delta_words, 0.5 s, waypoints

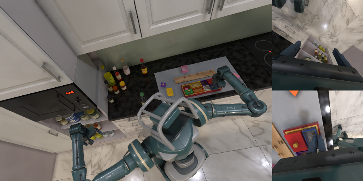R 429 1062 642, 0 100 0, 13 0 -99, 7. L -498 914 251, 0 100 0, -83 0 -56, 110. Base. Camera 1118, -18 82 54, 98 21 0

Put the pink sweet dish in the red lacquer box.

R left 1 up 16 away 2 cw 1 open 7 L right 0 B500500500
